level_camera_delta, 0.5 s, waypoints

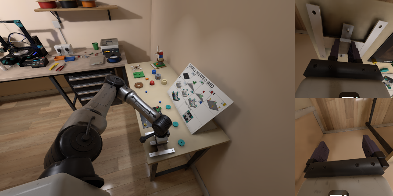R 218 525 -141, 0 100 0, -30 0 95, 94. L 69 633 285, 0 100 0, -19 0 98, 26. Base. Head 73 45. Camera 1463, 0 70 71, 100 0 0

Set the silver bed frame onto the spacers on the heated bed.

R500500500 L486456573501498500474 B500500500
